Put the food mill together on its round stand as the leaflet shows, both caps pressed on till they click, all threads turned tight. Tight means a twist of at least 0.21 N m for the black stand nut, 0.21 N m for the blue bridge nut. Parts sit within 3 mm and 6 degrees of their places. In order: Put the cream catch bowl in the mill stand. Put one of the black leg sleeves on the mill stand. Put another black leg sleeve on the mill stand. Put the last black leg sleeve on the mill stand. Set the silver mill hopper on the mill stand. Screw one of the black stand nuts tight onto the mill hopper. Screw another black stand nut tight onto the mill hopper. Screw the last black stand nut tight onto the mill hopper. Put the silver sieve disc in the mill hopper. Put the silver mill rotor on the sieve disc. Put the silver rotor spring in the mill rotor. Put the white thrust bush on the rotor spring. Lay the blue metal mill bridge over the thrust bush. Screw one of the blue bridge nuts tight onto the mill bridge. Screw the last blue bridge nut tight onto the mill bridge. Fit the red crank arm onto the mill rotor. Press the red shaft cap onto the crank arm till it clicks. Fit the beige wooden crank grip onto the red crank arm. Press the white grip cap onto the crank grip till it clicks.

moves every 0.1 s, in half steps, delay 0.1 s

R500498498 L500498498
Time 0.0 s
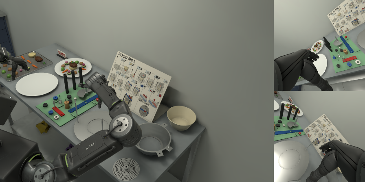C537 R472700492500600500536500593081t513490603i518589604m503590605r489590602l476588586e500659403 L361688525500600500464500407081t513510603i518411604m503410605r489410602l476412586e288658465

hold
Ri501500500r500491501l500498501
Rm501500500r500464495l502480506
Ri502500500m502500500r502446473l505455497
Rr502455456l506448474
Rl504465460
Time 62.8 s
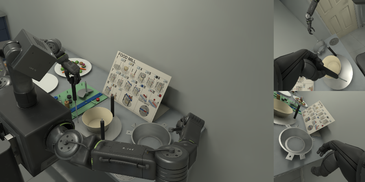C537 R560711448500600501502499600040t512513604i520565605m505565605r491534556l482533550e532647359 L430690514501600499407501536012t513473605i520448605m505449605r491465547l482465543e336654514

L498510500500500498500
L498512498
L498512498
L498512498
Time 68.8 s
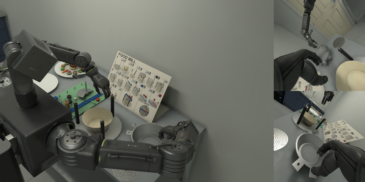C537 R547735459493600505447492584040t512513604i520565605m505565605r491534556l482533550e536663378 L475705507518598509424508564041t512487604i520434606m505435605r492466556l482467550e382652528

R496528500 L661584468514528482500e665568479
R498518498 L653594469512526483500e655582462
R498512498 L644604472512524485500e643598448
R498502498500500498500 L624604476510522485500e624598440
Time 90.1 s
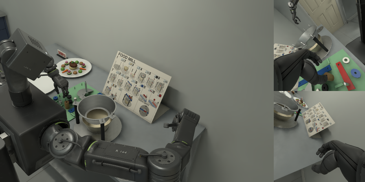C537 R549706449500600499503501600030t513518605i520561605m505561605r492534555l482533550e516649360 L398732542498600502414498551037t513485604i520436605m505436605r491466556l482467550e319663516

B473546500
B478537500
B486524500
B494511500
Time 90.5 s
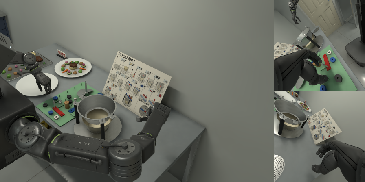C537 R525705454501600499503501600030t513518605i520561605m505561605r492534555l482533550e498649364 L375732547500600501414499551037t513485604i520436605m505436605r491466556l482467550e301663520

hold
hold
hold
hold
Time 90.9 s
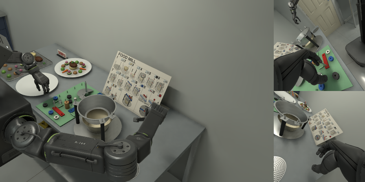C537 R527706454500600499503501600030t513518605i520561605m505561605r492534555l482533550e497649364 L376732547499600502414498552037t513485604i520436605m505436605r491466556l482467550e300663520

hold
hold
hold
hold
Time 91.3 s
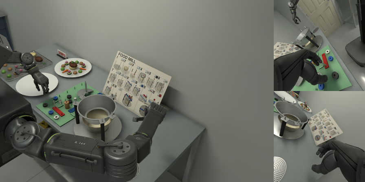C537 R525705454501600499503501600030t513518605i520561605m505561605r492534555l482533550e497649364 L374732547499600502414498551037t513485604i520436605m505436605r491466556l482467550e300663520

R500506498t500497500i500502500m500502501 L502506498
R498510500t500495500i500505500m500505501 L498518498
R496518500 L498540498
R496526502502498502500m500503500 L498558498498500498500
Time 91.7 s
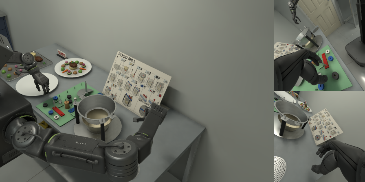C537 R526707454501600499503501600036t513515605i520564605m505564606r492534555l482533550e497649364 L375733547499600502414498551037t513485604i520436605m505436605r491466556l482467550e301664521

R496526502 L500572498
R498520500 L500576500
R498512500 L500566498
L500552498
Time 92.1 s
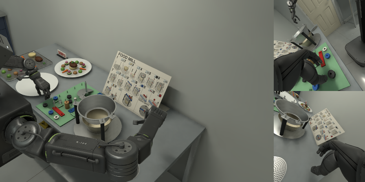C537 R525710455500600500502500600040t513514605i520566605m505566605r492534555l482533550e498650365 L375745547500600500414499552037t513485604i520436605m505436605r491466556l482467550e304667523

R498500498 L498536498500500500500
L498526498
L498516498
hold
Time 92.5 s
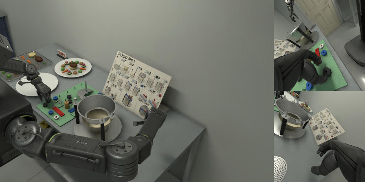C537 R525711455500600500502500600040t513514605i520566605m505566605r492534555l482533550e498650365 L375751547500600500414500551037t513485604i520436605m505436605r491466556l482467550e306669523

L500504498
hold
hold
hold
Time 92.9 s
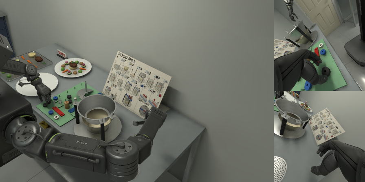C537 R525711455500600500502500600040t513514605i520566605m505566605r492534555l482533550e498650365 L375752547500600500414500551037t513485604i520436605m505436605r491466556l482467550e306670523

L498504498
L496512498500502498500
L496522498
L496528498
L498528498
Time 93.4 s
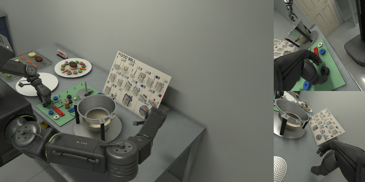C537 R525711455500600500502500600040t513514605i520566605m505566605r492534555l482533550e498650365 L375754547500600500415500552037t513485604i520436605m505436605r491466556l482467550e307670524

L498522498
hold
hold
hold
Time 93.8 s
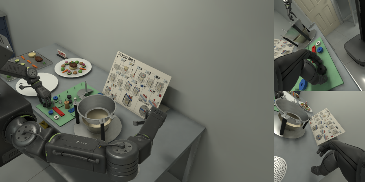C537 R525711455500600500502500600040t513514605i520566605m505566605r492534555l482533550e498650365 L375758547500600500415500552037t513485604i520436605m505436605r491466556l482467550e308672524

hold
Lt500495500i500505500m500505500
hold
Li500505500m500505500
Lt500496500i500505500m500505500
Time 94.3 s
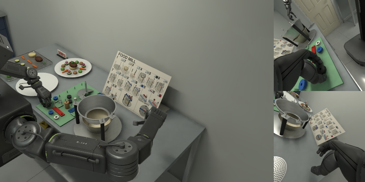C537 R525711455500600500502500600040t513514605i520566605m505566605r492534555l482533550e498650365 L375758547500600500415500552029t513481604i520440605m505440605r491466556l482467550e308672524

Lt500497500i500505500m500505500
Lt500497500i500505500m500505500
Lt500501500i500505500m500501500
Li500503500
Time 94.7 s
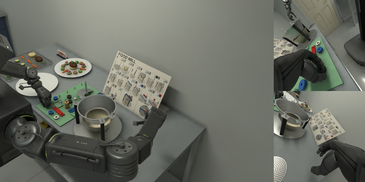C537 R525711455500600500502500600040t513514605i520566605m505566605r492534555l482533550e498650365 L375758547500600500415500552024t513481605i520445606m505444606r491466556l482467550e308672524

Lt500495499i499501500m500503499
Lt501488498i499502499m500505498r500500498l500500498
Lt501491498i499501499m500504498
Lt501492499i500503499r500500497
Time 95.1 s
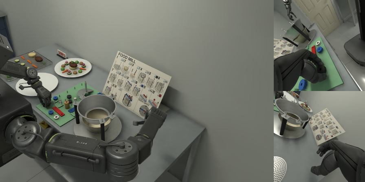C537 R525711455500600500502500600040t513514605i520566605m505566605r492534555l482533550e498650365 L375758547500600500415500552022t513479604i520445605m505444605r491466554l482467548e308672524

L500494498t501492498m500505498l501500498
L500482498i500504499r500500498
L502458496500496500500r500500498l501500498
L507430491500492500500i499504499r500500498l500500498
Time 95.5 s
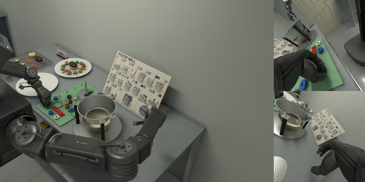C537 R525711455500600500502500600040t513514605i520566605m505566605r492534555l482533550e498650365 L375756547500600500415500552022t513479604i520445605m506444605r491467552l483467547e308672524

L524400481500484500500t500491498r500500498
L546378465500480500500r500500498l500500498
L571368448500474500500t500490498i499505499m499506498r500499498
L593372433500470498500t501489497r500499498l500499498e494468501
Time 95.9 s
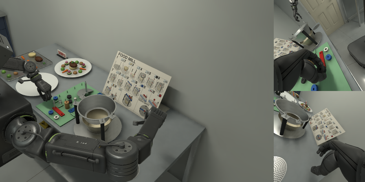C537 R525711455500600500502500600040t513514605i520566605m505566605r492534555l482533550e498650365 L381738543500600500410500543022t513479604i520446605m505444605r492467550l482467544e302666521

R500500498 L610384421500466498500
L623396412498464498500m500506498r500499499
L630410405498464498500
L636422402498462498500
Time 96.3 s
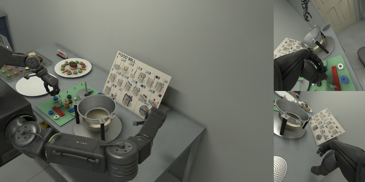C537 R525711455500600500502500600040t513514605i520566605m505566605r492534555l482533550e498650365 L400721530500600501403499526021t513479604i520446605m505445605r492465548l482466543e306662524

L640432400498462498500e615484555
Re500504500 L643440397498460498500t500489498r500499499l500499500e639486555
Re500504500 L645448395500460496500e662486548
L647456395500460496500e683488536
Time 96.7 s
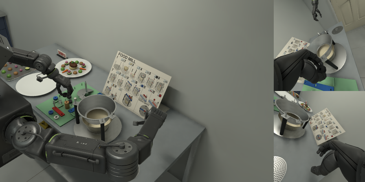C537 R525711455500600500502500600040t513514605i520566605m505566605r492534555l482533550e498651365 L422711514499600500400499505021t513479604i520446605m505445605r492465547l482465543e327660533

L647464393500462496500
L649472393498462496500
L647482393498464498500
L641492397500466498500
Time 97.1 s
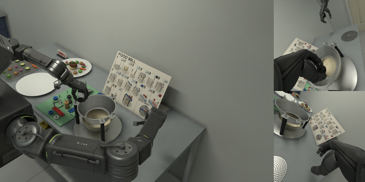C537 R526711455500600500502500600040t513514605i520566605m505566605r492534555l482533550e498651365 L443706499500600500401500487021t512479604i520446605m505445605r492464547l482465543e350659535

L628504405500472498500e677496442
L609516417500476498500e644484439
L583528436500482498500e609490445
L554536460500486498500e572506460
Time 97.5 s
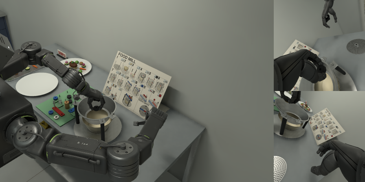C537 R526711454500600500502500600040t513514605i520566605m505566605r492534555l482533550e498650365 L466708483500600500404500471021t512479604i520446605m505445605r492464547l482465543e384657525

L528536479
L509532493
L502522500
L498514500
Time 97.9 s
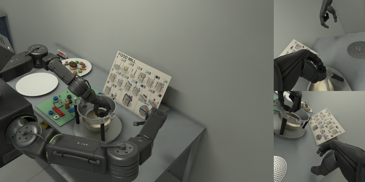C537 R526711455500600500502500600040t513514605i520566605m505566605r492534555l482533550e498651365 L470713481501600500405501468021t512479604i520446605m505445605r492464547l482465543e389660522

hold
hold
hold
L496500500
hold
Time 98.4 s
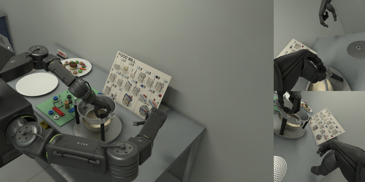C537 R526711454500600500502500600040t513514605i520566605m505566605r492534555l482533550e498651365 L470714481501600500405501468021t512479604i520446605m505445605r492464547l482465543e389660522

hold
hold
hold
L494498501
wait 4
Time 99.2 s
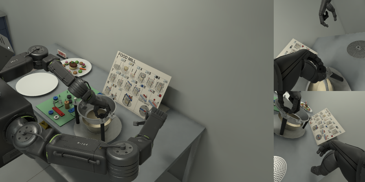C537 R526711455500600500502500600040t513514605i520566605m505566605r492534555l482533550e498651365 L469714481501600500405501468021t512479604i520446605m505445605r492464547l482465543e389661522

L498500500498500500500
L498502500496500500500
L498504500
L496508498496500498500
L496510498
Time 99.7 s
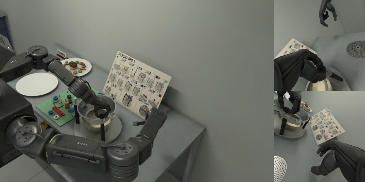C537 R526711454500600500502500600040t513514605i520566605m505566605r492534555l482533550e498651365 L470714481501600498405500468021t512479604i520446605m505445605r492464547l482465543e388661522

L496514498
L496514500
L496514500
L496514500
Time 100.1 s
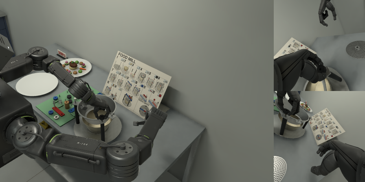C537 R526711455500600500502500600040t513514605i520566605m505566605r492534555l482533550e498651365 L470717481501600497405500468021t512479604i520446605m505445605r492464547l482465543e388663523

L496514500
L498510500
L498506498
hold
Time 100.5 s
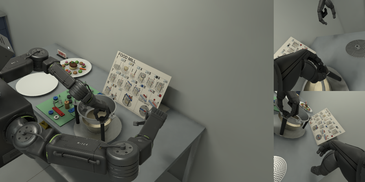C537 R526711455500600500502500600040t513514605i520566605m505566605r492534555l482533550e498651365 L470719481501600497405500468021t512479604i520446605m505445605r492464547l482465543e388664522

hold
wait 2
L483500496504500502500t500494499i500503499m500503499
L473500491506500503500t501500500i501500500m500501500
L487500473t500502500i500499500m500499500
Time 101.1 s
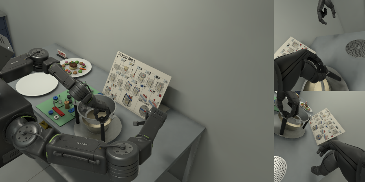C537 R526711455500600500502500600040t513514605i520566605m505566605r492534555l482533550e498651365 L469719481501600498405501468022t512478604i520444606m505443606r492464547l482465543e388664522

L508500461t500504500i499501499m500501499e537496474
L523500473t500504500i499501499m500502499
L528498503
L513498541t500501500i500498500
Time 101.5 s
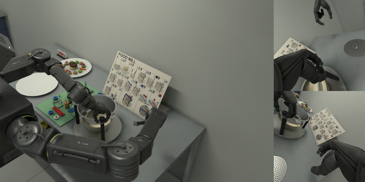C537 R526711454500600500502500600040t513514605i520566605m505566605r492534555l482533550e498651365 L470719476500600500405500468027t512481604i520443605m505440606r492464547l482465543e392664519

L493500565i500497500r500501504l500500502
L469500562r500501503l500501503
L456500541t496497500
L462500500t495493500r500500502
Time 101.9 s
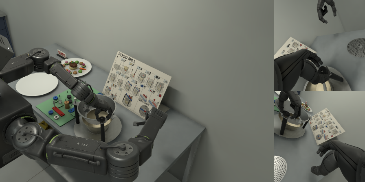C537 R526711454500600500502500600040t513514605i520566605m505566605r492534555l482533550e498651365 L470719484500600500405500468032t514485605i520440605m505441605r492465550l481466545e386664524

L477500458t499497500l500500501e511500493
L505498435t500499500l500500501e541498473
L525498433r500500502l500500501
L534498460i500507500l500500501
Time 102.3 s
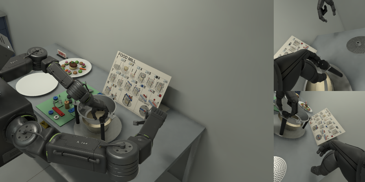C537 R526711455500600500502500600040t513514605i520566605m505566605r492534555l482533550e498651365 L468719480500600500405500467031t512481605i520436606m504438606r492465552l481466546e390663521

L532498496i500503500m501504499l500500501
L512498539i500501500r500501502l501501503
L491500565r500501502
L469500562
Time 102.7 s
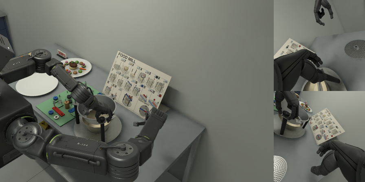C537 R526711454500600500502500600040t513514605i520566605m505566605r492534555l482533550e498651365 L472719479500600500405500468028t515482605i520441605m505441605r492466554l482467549e390664521

L457500543
L464500500t495494499e481494512
L477500458
L505498433t500499500
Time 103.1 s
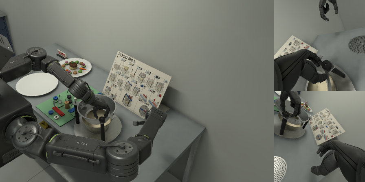C537 R526711455500600500502500600040t513514605i520566605m505566605r492534555l482533550e498651365 L467720485500600500405500468028t512481605i520441605m505441605r492466555l482467550e386663524

L524498431
L533498458
L532498496
L513498541
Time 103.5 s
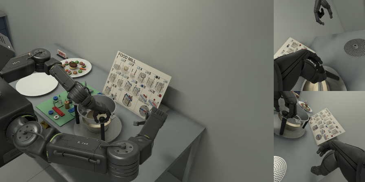C537 R526711454500600500502500600040t513514605i520566605m505566605r492534555l482533550e498651365 L471719476500600500405500468028t512481605i520440605m505440605r492466555l482467550e392664519

L492500567
L469500562e455492531
L456500541
L464500498t494494499
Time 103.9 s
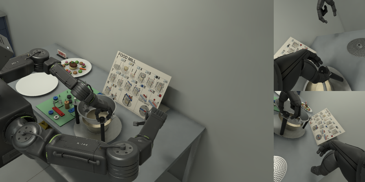C537 R525711454500600500502500600040t513514605i520566605m505566605r492534555l482533550e498651365 L470719485500600500405500468031t515484605i520441605m505441605r492466555l482467550e386663524

L477498458t498498499
L503498435
L525498433t501500500
L534498460i501507499
